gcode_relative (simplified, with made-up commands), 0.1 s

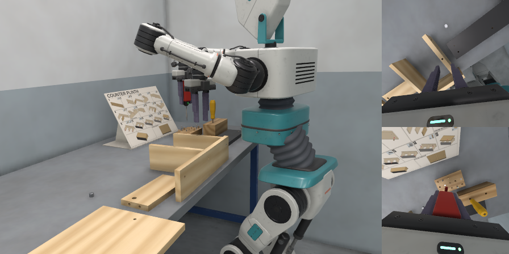R 610 -110 197, 0 0 -100, -25 -97 0, 42. L 320 115 172, 0 0 -100, -23 -97 0, 36. Base. Camera -502 1101 420, 65 -73 -21, -75 -66 -3

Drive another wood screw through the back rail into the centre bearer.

T1 G91 G1 X1.0 Y0.9 Z-9.0 A0.0 B0.0 C0.0 S31.8
